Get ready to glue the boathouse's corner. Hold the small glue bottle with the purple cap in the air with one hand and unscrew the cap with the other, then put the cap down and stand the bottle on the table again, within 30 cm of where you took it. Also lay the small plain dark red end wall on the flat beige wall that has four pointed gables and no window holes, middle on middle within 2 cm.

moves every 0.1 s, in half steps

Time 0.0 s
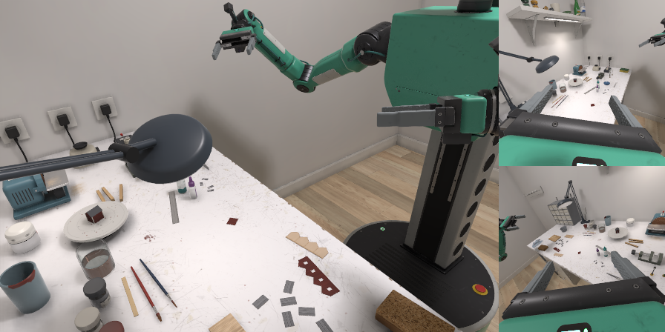C531 R481550523480532407404513525110e555595599 L548549375409514538541527587110e663605335

R502498499500500500460 L502498499500500500460
R501506490500502500460 L497502503499500498460
R495518478502504501460 L489510512496498491460
R488538458503508503460 L476520523492496483462
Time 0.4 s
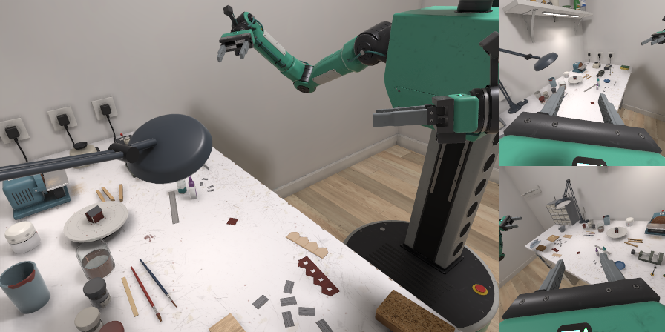C531 R479553520478532408405512528058e555596599 L546551377409519537541527587055e661604334

R481556437505510503463 L465530532488494474500
R477566428506512502500 L459534539485492469500
R476568427505514503500 L457534538485492469500
R477568428507514504500 L459534537485492469500
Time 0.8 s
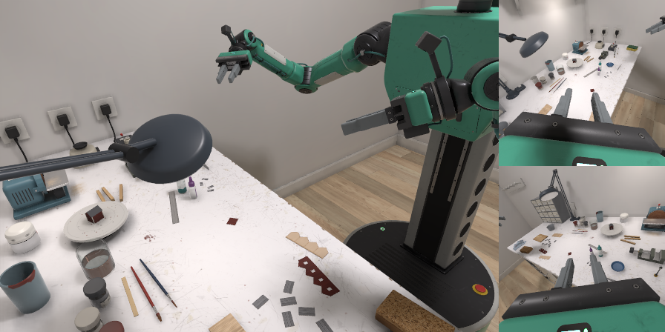C531 R474568504469536412407509537032e555597599 L536559385414543529543527586038e645598333

R478566426507514504500 L461534537485492469500
R478566426505514503500 L461534537485492469500
R478566426505514503500 L459534537485492469500
R477566428507514504500 L459534537485492469500
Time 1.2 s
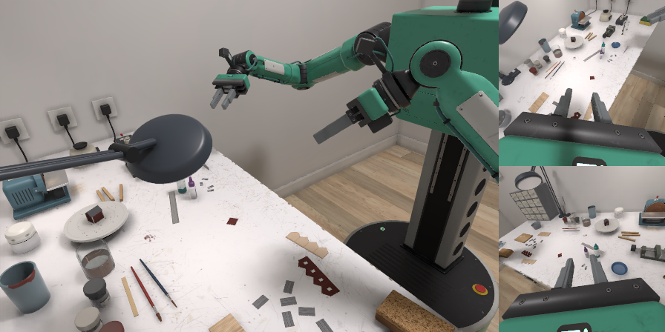C531 R469581489461538417411506545032e551593599 L528566392424562519544526586038e626590336

R477568428507514504500 L461534537485494469500
R477568428505514503500 L461532537488494468500
R477566428505512503500 L461532539488494468500
R476568427505512503500 L460534543490494468500
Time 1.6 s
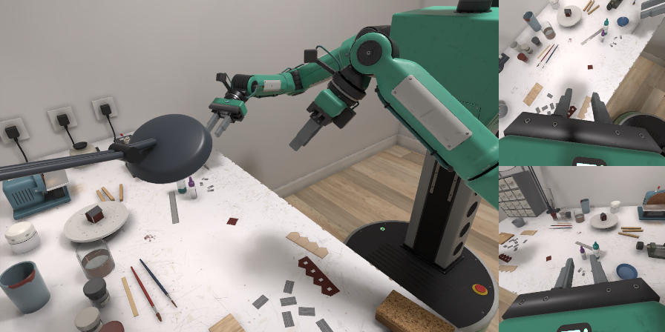C531 R463598472451542423416502554032e542596590 L517575402444582508546523586038e608581344

R475572431503510503500 L460534543490496468500
R473576437502506501500 L458534543492498467500
R471580445502502501500 L457534547494498467500e433456557
R474570456 L456534549496498466500e436436556
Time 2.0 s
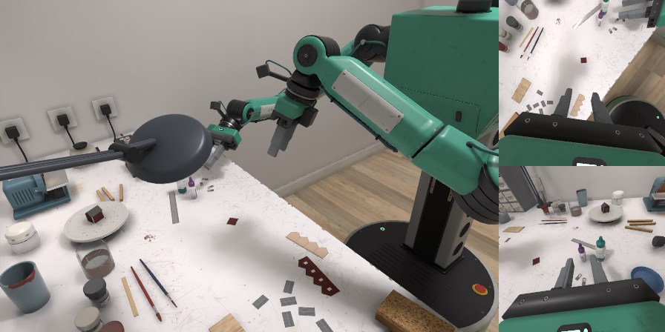C531 R457613460448542426418500557032e539611574 L508583411464593503549517585038e592573356

R481550468 L456532549496500466500e438434562
R490528481 L454532548498500467500
R498510493 L454534548498500467500
L464528542499500473500e451460584
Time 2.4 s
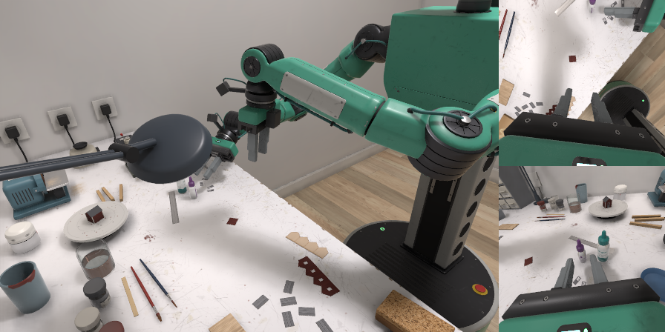C531 R454621455448542426418500558032e538615568 L496591423493600500552503585038e578562373

L475518531499500481500e467456562
L486508515501500490500e482470539
hold
hold
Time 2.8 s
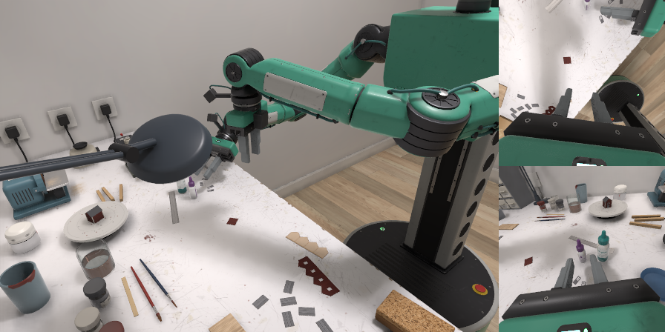C531 R454621455448542426418500558032e538615568 L493593426500600500552499585038e574555382

L504498499499500502500
hold
L502498501
R504496499
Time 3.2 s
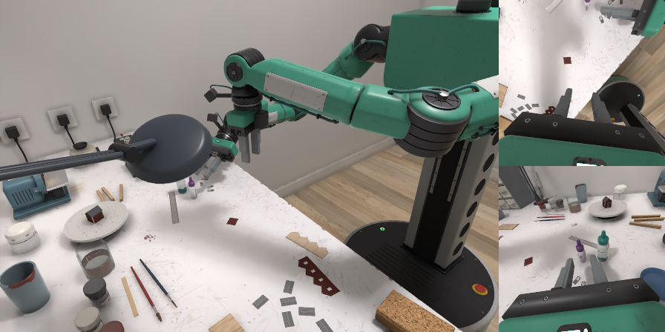C531 R454621455448542426418500558032e538615568 L493593426500600500552500585038e574555382

R504494499
hold
hold
R501500498 L502498499500508500500
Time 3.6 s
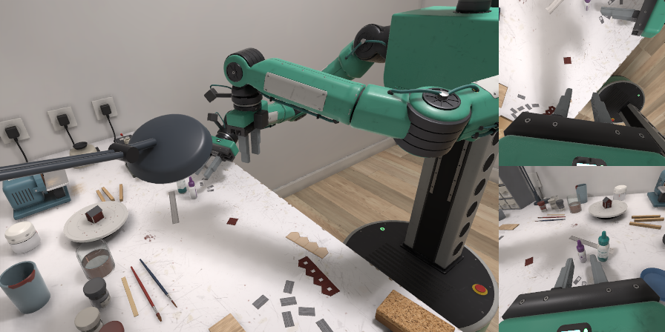C531 R454621455448542426418500558032e538615568 L493593426500600500553500585038e574555382

R494510490 L502498499500546500500
R489520479 L502498501500586500500
R483528469 L502498499500606500500
R479532463 L504496499500610500500
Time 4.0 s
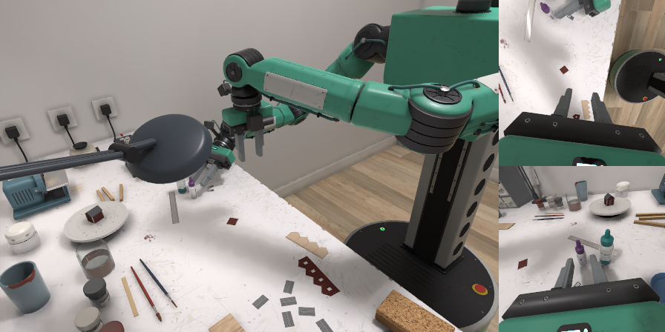C531 R450626450448542426418500558032e537617563 L493593426500600500593500536038e574554381

R479528468 L504498499500610500500
R486518474 L504498501500608500500
R492510483 L502496501500608500500
R496504491 L504496501500600500500e498502506
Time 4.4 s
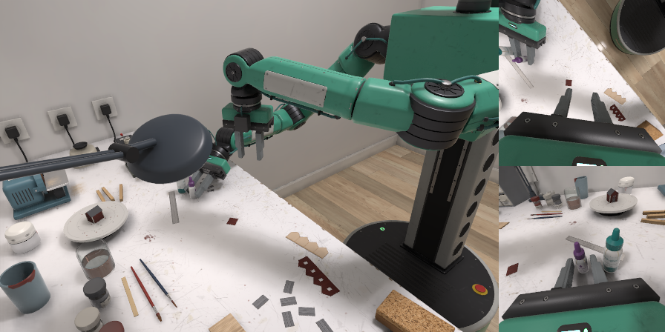C531 R447630445448542426418500558032e535619556 L493593426500600500590500456038e574551381

R499500496 L504498501500562500500
L504500499500522500500
L502498499
R502498501500502500477
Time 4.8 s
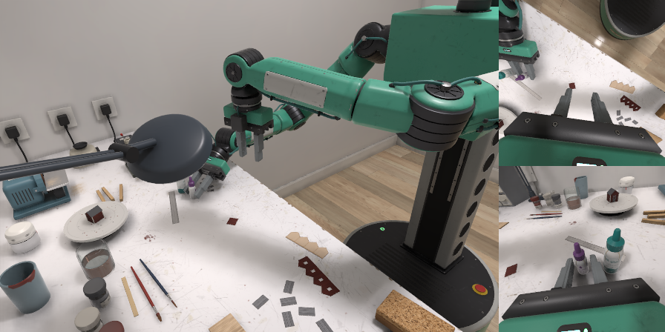C531 R447631445448542426418500558032e535619556 L493593426500600500580500440038e574552381

hold
hold
hold
hold
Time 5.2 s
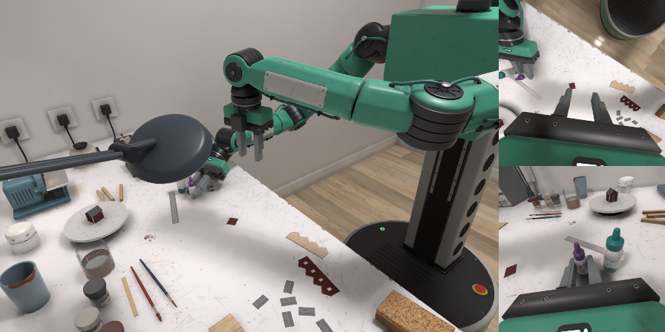C531 R447631445447542426419500558020e536620555 L493593426500600500580500441038e574552381

hold
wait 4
L506496500
hold
hold
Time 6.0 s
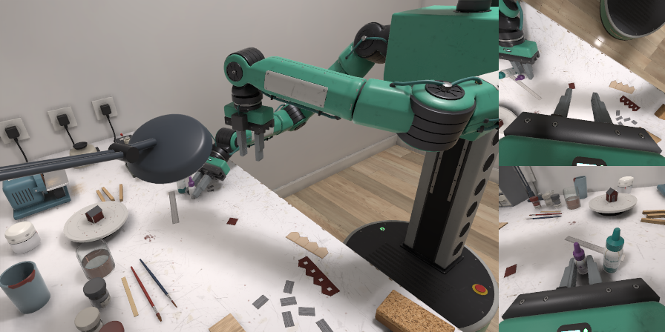C531 R447631445447542426419500558020e536620555 L494593426500600500580500441038e574552381

hold
R502478501 L502498499500540500500
R507458498502498501500 L504498499500580500500
R524448488502488501500 L504498499499594502500
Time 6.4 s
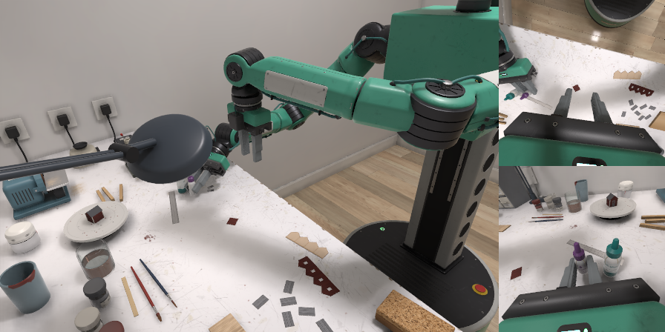C531 R448625444449543426418500557020e535619556 L494593426500600500552500415038e574551380

R543450476500478500500 L504498501499596502500
R559464470498472499500 L502496501498594499500
R569482466500468500500 L502498499498588499500
R571488465500464500500 L504498499500554500500
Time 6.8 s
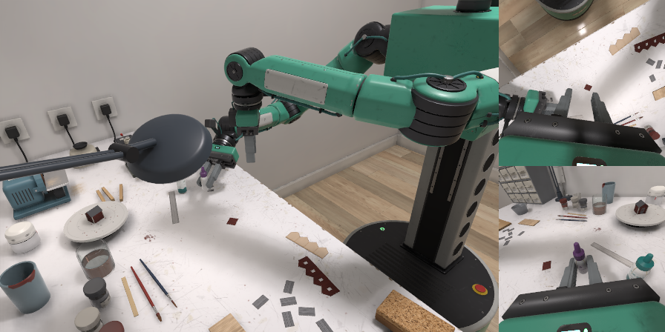C531 R459619439463543418409500541020e531613559 L494593426500600500493500400038e574550380

R571490465500464500500 L502498499500518500500
R573490465500464500500
R573490467500466500500 L504498501500500500500
R573490467500466500500
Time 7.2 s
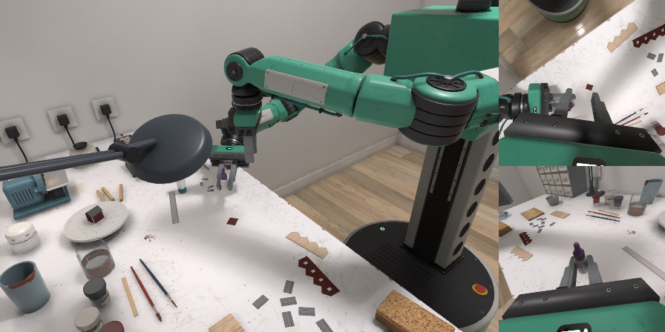C531 R474618431485543411401499516020e529611559 L494593426500600500485500401038e574549380

R573490467498464499500
R573490467500464500500
R568490470500466500500
R556492475501474498500
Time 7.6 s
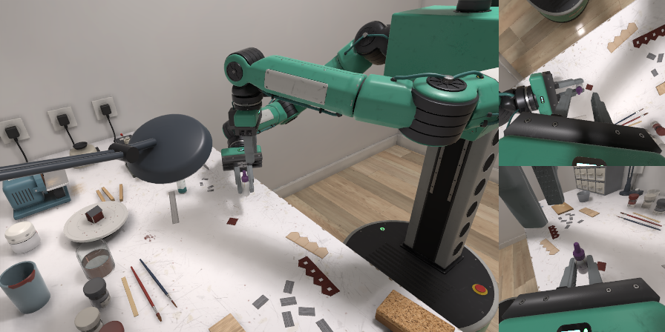C531 R491616424511543410401499487020e527612554 L494593426500600500485500401038e574549380

R539494483501482498500 L502500499
R520494493 L502510501500506500500
L502520501500512500500
L502524501500514500500
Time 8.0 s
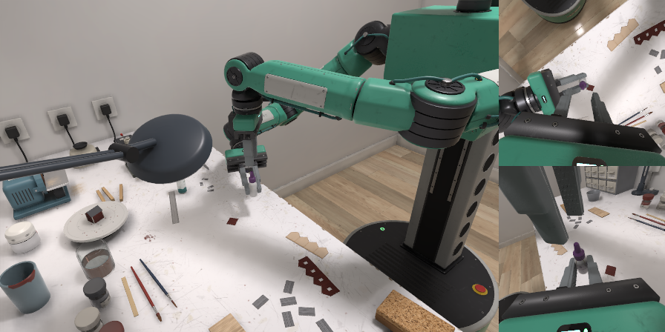C531 R494616422517543411402500481020e526612552 L493596426500600500481500402038e574551380

L502524499500514500500
R502498499 L502514499
L502502499499504502500
hold
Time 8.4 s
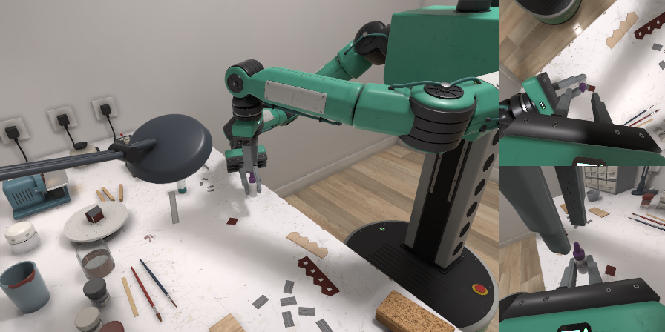C531 R494616422517543411402500482020e526612552 L493599426500600500473500404038e574552380

hold
L502506499500504500500
L503514497500508500500
L503526497500512500500
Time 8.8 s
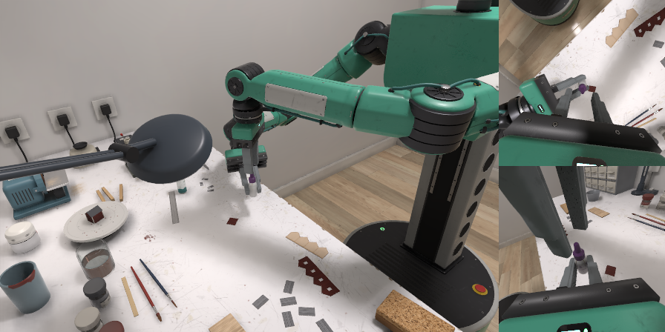C531 R494616422517543411402500482020e526612552 L493602425500600500469500405038e575553380

L503534497500514500500
L503532497500510500500
L502524499
L502516499
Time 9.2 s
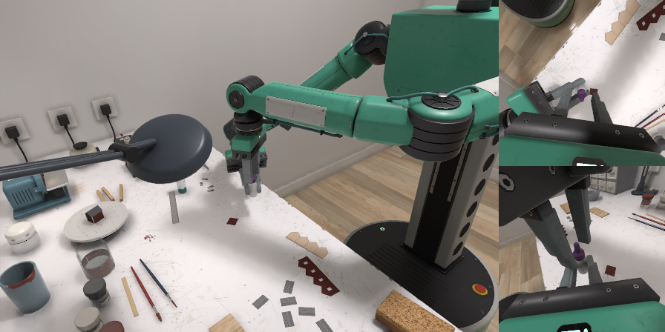C531 R494616422517543411402500482020e526612552 L493609425500600500464500407038e575557380

L502508501
L502502501
hold
L504498499500500500469
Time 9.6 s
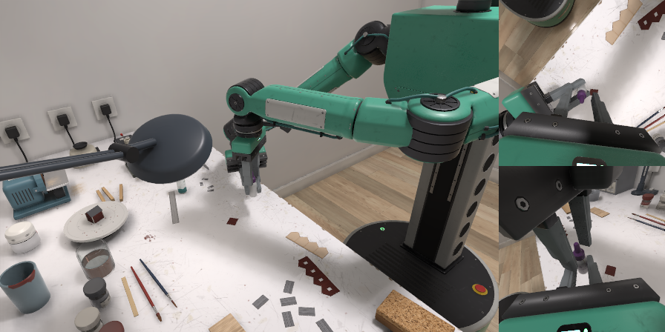C531 R494616422517543411402500482020e526612552 L493609425500600500464500407038e575557380

hold
hold
hold
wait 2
R502498501499504502500 L502498501502456501500e498512506
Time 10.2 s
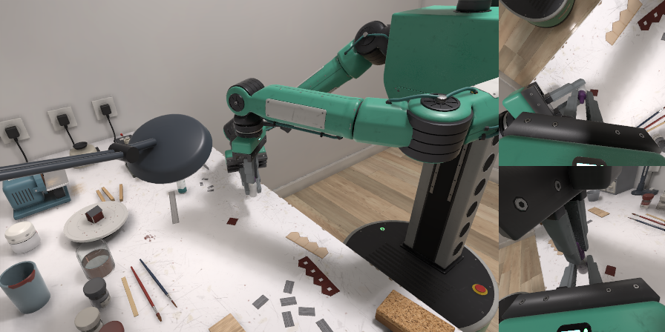C531 R494616422517543411402500482020e526612552 L493609425500600500464500407016e575557380

R500498500499510502500 L502498501502412501500
R501498498500514500500 L502498499500398500500
R501498498500516500500 L502496499500398500500
R502498501500516500500 L504498499499398502500
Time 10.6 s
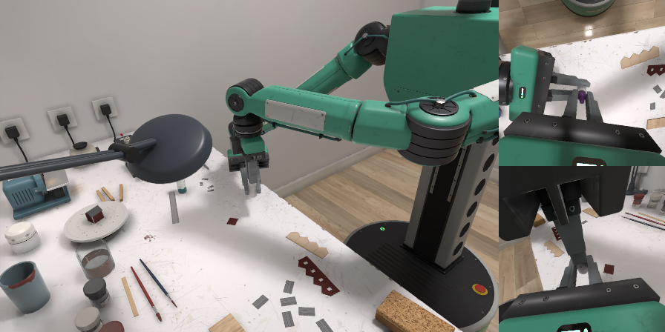C531 R494616422510543410401500489020e527612554 L493610425501600500525500403016e575559380

R500498500500514500500 L504498501499398502500e501514504
R500498500500514500500 L502498499502396501500
R500500500500514500500 L502498499500396500500
R500498500500514500500 L504498499499398502500
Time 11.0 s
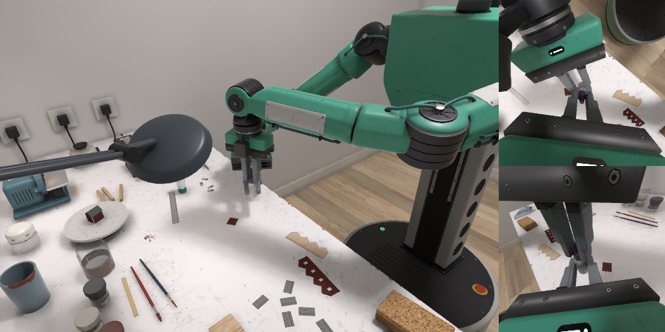C531 R493616422498543410400500502020e529613556 L493610425501600500591499458016e575561381

R499498502500514500500 L504498499499398502500
R500498500500514500500 L504496499500398500500
R498498499500514500500 L505498497500396500500e498514508
R498500501500514500500 L504498499500396500500
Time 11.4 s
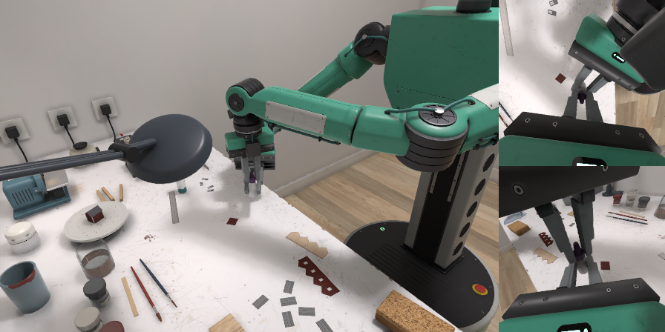C531 R493616422489543410401500512020e531615556 L493609425500600500594500534016e575563381

R498500501500514500500 L504498499500398500500
R498498501500516500500 L504498499500398500500
R498498501500516500500 L504498499498396499500
R498498499500514500500 L507498498498396499500e499516510
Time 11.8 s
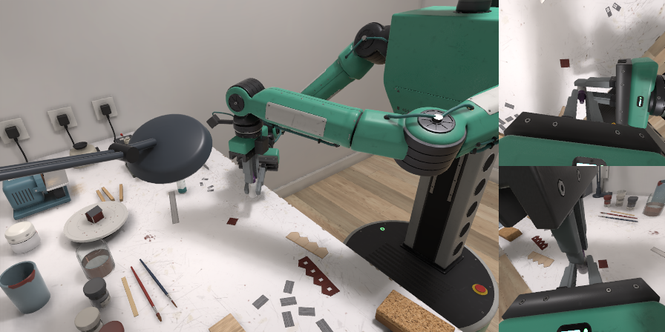C531 R493616422479542412403499523020e534619555 L493609425500600500542500591016e575565382

R498500499501514498500 L506498500500398500500
R498500499502516499500 L504498499500398500500
R496500501502516501500 L504498499500398500500
R498500499502514501500 L506498500500396500500
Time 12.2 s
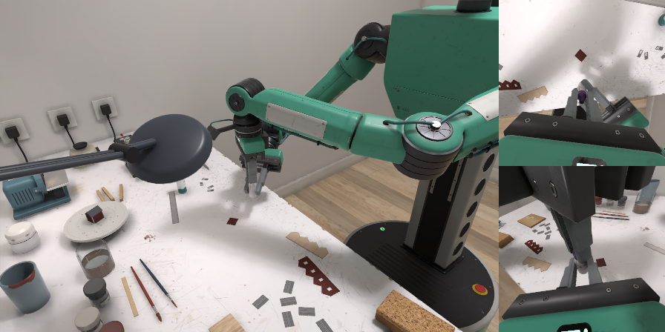C531 R493616422470542414406500533020e538623553 L493609425500600500466500594016e575568383

R498498499502514501500 L506498500500396500500e499504504
R498498499500516500500 L506498500501398498500
R498500499500516500500 L506498502501398498500
R498498499502514501500 L506498502500396500500e499500504
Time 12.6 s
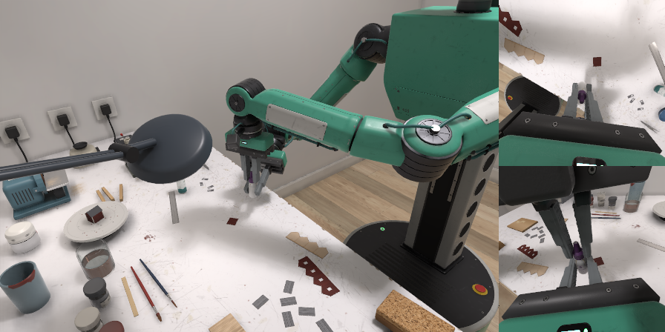C531 R492616423461542418410500543020e543628549 L493610425500600500409500542016e575570384

R498498499502514501500 L506498502500398500500e499488498
R498498499500514500500 L504498501501398498500
R498500499501514498500 L504498501502396499500
R498498499502514501500 L504498501502396501500
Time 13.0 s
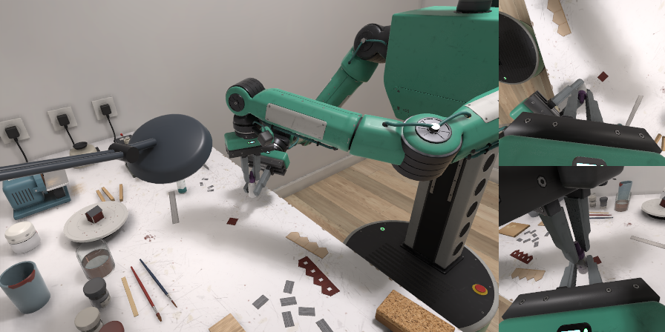C531 R492616423453542422415500552020e547632545 L493609425500600500406500465016e575569384

R499498498502514501500 L506498500500406500500
R501498498 L504492499500442500500
R500498500500504500500 L504490501500480500500
hold
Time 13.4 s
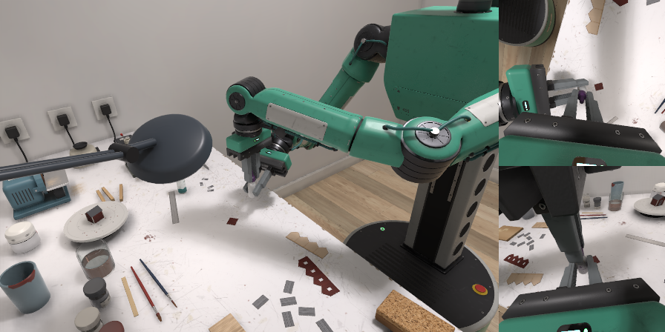C531 R491616423448542426418500558020e549634541 L493608425500600500431500427016e575571384

L504496501
hold
hold
L504478501
L505458495
